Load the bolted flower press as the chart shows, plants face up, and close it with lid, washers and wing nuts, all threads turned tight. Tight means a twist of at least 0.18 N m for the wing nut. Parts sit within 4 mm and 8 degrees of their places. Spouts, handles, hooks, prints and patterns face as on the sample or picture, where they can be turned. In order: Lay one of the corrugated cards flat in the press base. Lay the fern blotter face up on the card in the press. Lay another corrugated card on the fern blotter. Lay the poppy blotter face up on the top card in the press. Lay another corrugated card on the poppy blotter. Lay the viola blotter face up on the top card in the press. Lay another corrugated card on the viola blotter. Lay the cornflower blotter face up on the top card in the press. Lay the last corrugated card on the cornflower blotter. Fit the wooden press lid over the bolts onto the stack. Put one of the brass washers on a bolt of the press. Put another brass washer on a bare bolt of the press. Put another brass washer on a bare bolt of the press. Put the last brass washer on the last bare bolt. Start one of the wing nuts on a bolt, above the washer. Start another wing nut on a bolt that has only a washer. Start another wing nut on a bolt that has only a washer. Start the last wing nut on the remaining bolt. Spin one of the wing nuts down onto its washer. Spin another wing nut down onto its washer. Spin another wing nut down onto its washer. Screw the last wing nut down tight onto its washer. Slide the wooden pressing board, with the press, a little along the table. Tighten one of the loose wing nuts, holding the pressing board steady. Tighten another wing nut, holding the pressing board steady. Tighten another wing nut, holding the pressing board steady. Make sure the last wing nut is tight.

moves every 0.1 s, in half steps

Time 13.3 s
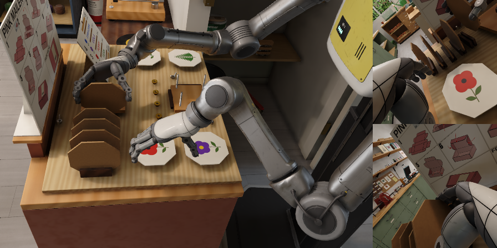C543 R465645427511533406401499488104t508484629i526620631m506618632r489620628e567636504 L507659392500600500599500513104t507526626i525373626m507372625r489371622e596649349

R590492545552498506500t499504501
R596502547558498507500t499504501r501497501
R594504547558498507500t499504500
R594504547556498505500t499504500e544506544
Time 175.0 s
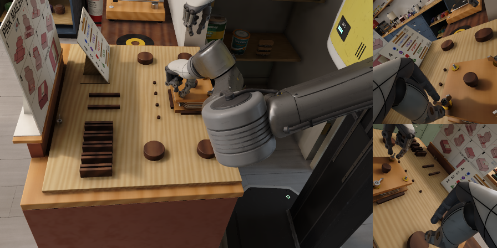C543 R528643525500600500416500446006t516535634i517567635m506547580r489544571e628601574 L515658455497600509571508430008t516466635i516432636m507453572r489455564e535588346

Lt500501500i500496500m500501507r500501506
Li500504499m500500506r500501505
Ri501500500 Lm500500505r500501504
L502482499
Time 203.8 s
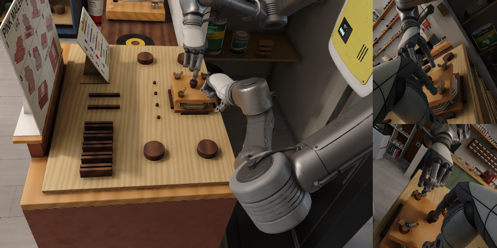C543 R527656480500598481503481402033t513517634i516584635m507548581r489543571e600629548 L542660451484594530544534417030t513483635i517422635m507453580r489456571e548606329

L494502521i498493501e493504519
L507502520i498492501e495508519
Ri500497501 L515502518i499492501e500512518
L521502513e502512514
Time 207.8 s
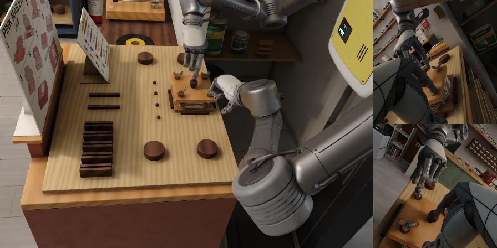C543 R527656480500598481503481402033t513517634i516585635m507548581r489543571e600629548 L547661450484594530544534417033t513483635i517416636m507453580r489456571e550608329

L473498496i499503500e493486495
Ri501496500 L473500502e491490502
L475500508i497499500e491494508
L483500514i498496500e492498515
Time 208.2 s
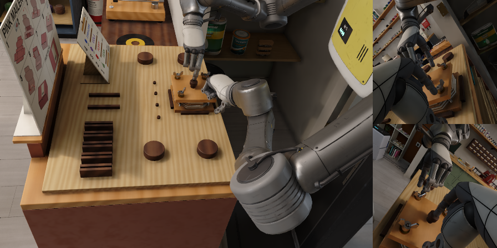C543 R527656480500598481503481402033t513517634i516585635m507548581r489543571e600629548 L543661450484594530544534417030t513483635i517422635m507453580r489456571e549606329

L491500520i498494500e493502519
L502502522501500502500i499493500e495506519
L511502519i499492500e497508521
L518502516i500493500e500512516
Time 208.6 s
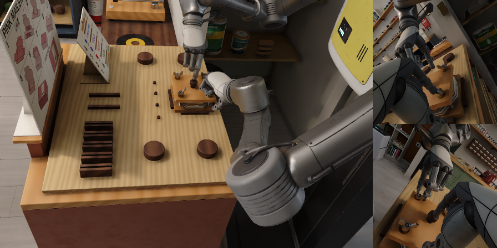C543 R527656480500598481503481402033t513517634i516584635m507548581r489543571e600629548 L541662454484594530544534417032t513483635i515418635m507453580r489456571e547607333

L525500511i500494500
L528500505i501496500
L531500500
L529498491i502501500
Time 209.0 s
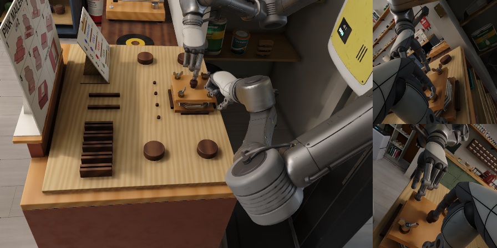C543 R527656480500598481503481402033t513517634i516585635m507548581r489543571e600629548 L545662456484594530544534417035t513483635i515410635m507453580r489456571e549610334

L524498485i502504501
L516498484i502505501
L508498485i501507500
L503498485i501507500
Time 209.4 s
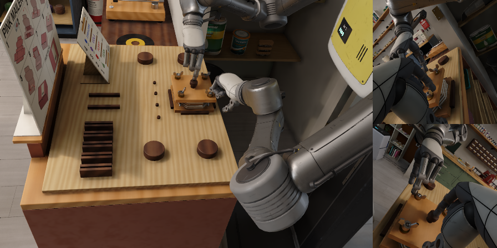C543 R527656480500598481503481402033t513517634i516585635m507548581r489543571e600629548 L549662453484594530544534417035t513483635i517411636m507453580r489456571e550611332

Ri500495500 L497498484i500507500
L495498488i500506500
Li499506499
hold
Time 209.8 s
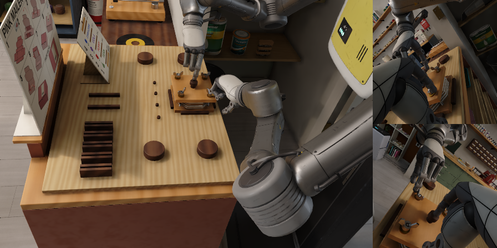C543 R527656480500598481503481402033t513517634i516585635m507548581r489543571e600629548 L549661451484594530544534417033t513483635i517416636m507453580r489456571e551610329

hold
Li500501500
L501488502
Ri501495500 L504466505i499500500e481476508
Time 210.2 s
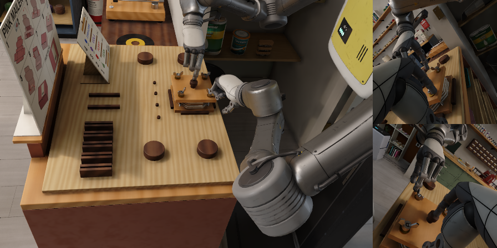C543 R527656480500598481503481402033t513517634i516585635m507548581r489543571e600629548 L549661451484594530544534417031t513483635i517418635m507453580r489456571e551609330

L486456493500502500500i499499500
L456462469500508500500i499497500
L427472462500514500500i500497500
L409482472500516500500e477424469
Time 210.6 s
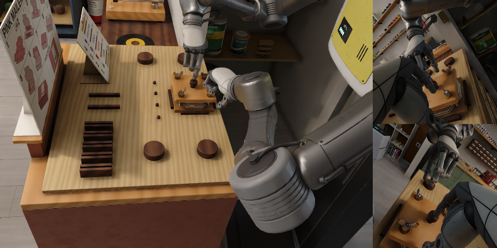C543 R527656480500598481503481402033t513517634i516584635m507548581r489543571e600629548 L540653447485594531539534414032t513483635i516416635m507453580r489456571e546597324

L406490500502514499500e470438501
L410498533502514499500e464456535
L429510543500512500500e471484547
Ri500497500 L453528531
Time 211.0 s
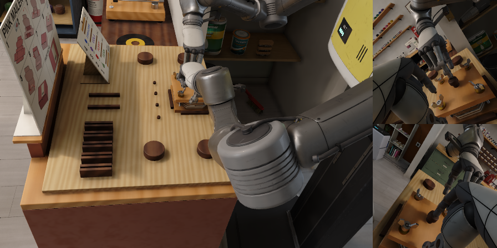C543 R527656480500598481503481402033t513517634i516584635m507548581r489543571e600629548 L521653451489594533530534411033t513483635i516416635m507453580r489456571e539587329

L477538516500502500500
L494536505
L504524499
L513510500
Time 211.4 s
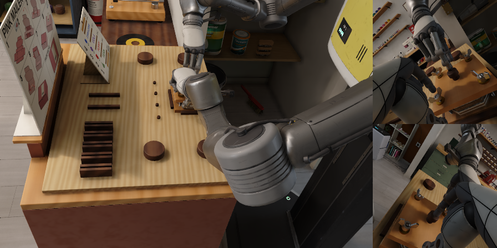C543 R527656480500598481503481402033t513517634i516584635m507548581r489543571e600629548 L518660453490594533529534410033t513483635i516416635m507453580r489456571e540593332

L518502500
L525500495
L525500487
L522502479
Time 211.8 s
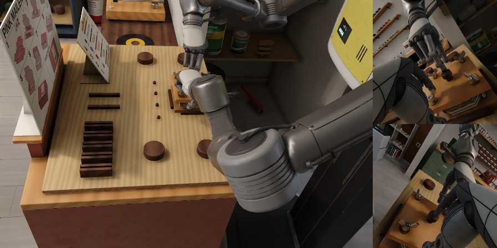C543 R527656480500598481503481402033t513517634i516585635m507548581r489543571e600629548 L523661452490594533529534411034t513483635i515413635m507453580r489456571e542595330

L516500476
L505498475i501504500
Ri501497500 L498496478
L487496482i501505500
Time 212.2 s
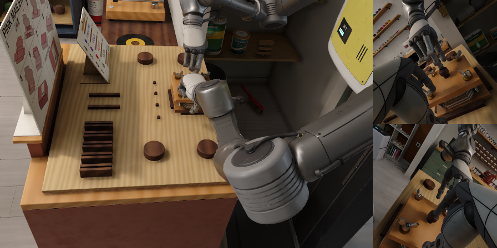C543 R527656480500598481503481402033t513517634i516585635m507548581r489543571e600629548 L524661448490594533529534411034t513483635i516413635m507453580r489456571e544595326

L481498487i500505500
L475498492
L473496499
L473498505
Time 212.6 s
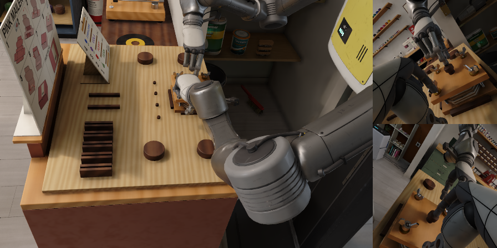C543 R527656480500598481503481402033t513517634i516585635m507548581r489543571e600629548 L520660446490594533528534410032t513483635i518418636m507453580r489456571e543593326

L475500510i498500500
L483500517i498497500
L494500521i498495500
L502502522i498493500
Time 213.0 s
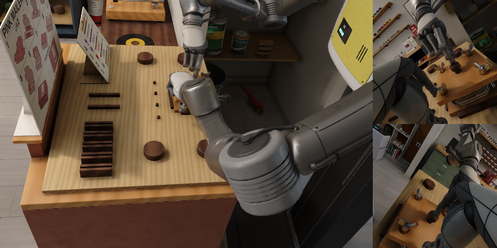C543 R527656480500598481503481402033t513517634i517584635m507548581r489543571e600629548 L516660449490594533529534411030t513483635i516421635m507453580r489456571e542593329

L511502519i499492501
Ri500497501 L520502515i500493501
L528500508i500494500
L531500503i501496500
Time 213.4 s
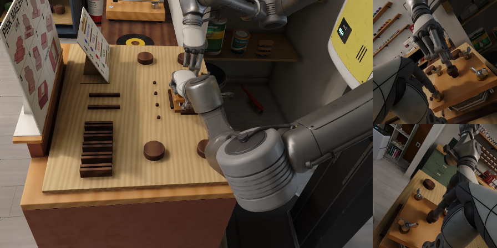C543 R527656480500598481503481402033t513517634i516584636m507548581r489543571e600629548 L519661452490594533529534411034t513483635i515414636m507453580r489456571e541595331

L530500496
L528500490i502501500
L523500484i502503500
L513498479i502505500
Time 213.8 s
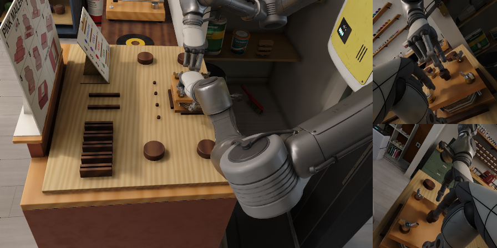C543 R527656480500598481503481402033t513517634i516585636m507548581r489543571e600629548 L524661451490594533529534411036t513483634i516410635m507453580r489456571e543596329

L505498478i501506500
Ri501496499 L496498480i501507500
L486498483i500507500
L477496488
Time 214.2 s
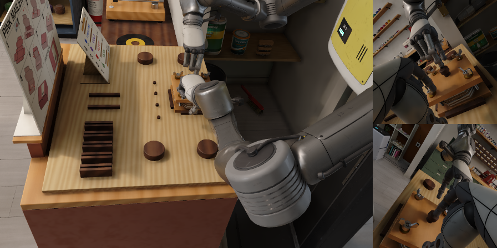C543 R527656480500598481503481402033t513517634i516585635m507548581r489543571e600629548 L523661447490594533529534411034t513483635i517414636m507453580r489456571e544595325

L474496493i499505499
L474498500i499504499
L474498506
L477498514i498499500
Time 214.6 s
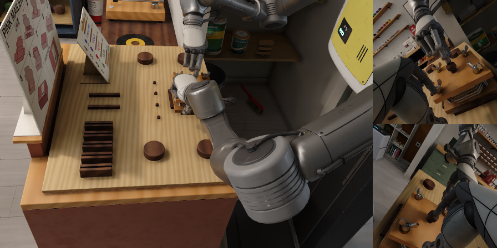C543 R527656480500598481503481402033t513517634i516585635m507548581r489543571e600629548 L519660446490594533528534410030t513483635i517421635m507453580r489456571e543593326

L485500520i498496500
L497502521i498494501
Ri500496501 L501502517i499492501e491498520
Li499492501e495498512
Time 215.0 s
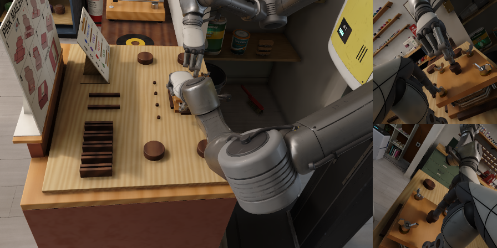C543 R527656480500598481503481402033t513517634i516584635m507548581r489543571e600629548 L516661450490594533529534411031t513483635i516419635m507453580r489456571e541593330

Li500493500
L503498500
hold
Li501497500
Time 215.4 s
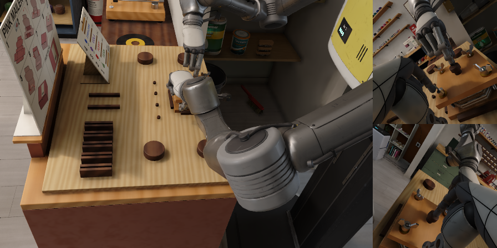C543 R527656480500598481503481402033t513517634i516584636m507548581r489543571e600629548 L516661450490594533529534411033t513483635i515414635m507453580r489456571e541593330

L504498502
L509500505
L516500510
Ri500497499 L525500508i501499500
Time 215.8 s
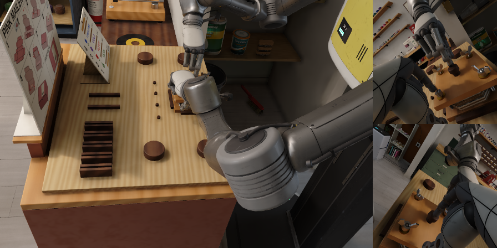C543 R527656480500598481503481402033t513517634i516584636m507548581r489543571e600629548 L517661452490594533529534411034t513483635i516414635m507453580r489456571e541594331

L528502503
L529502497i501500501
L528500490i501502501
L520500483i501504500
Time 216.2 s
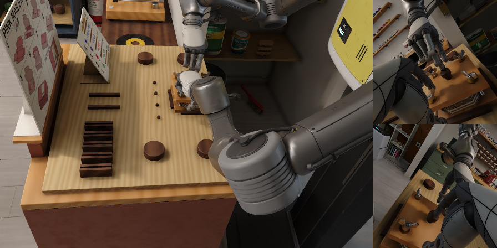C543 R527656480500598481503481402033t513517634i516585635m507548581r489543571e600629548 L523661452490594533529534411036t513483635i516410636m507453580r489456571e542596330

L515498480i501505500
L505498478i501506500
Ri501495501 L498498478
L487496482i500506500
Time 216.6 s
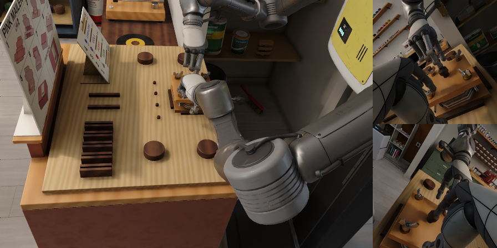C543 R527656480500598481503481402033t513517634i516585635m507548581r489543571e600629548 L524661448490594533529534411034t513483635i517413636m507453580r489456571e544595326

L480496485i500506499
L476496494
L474498500i499503499
L472498507
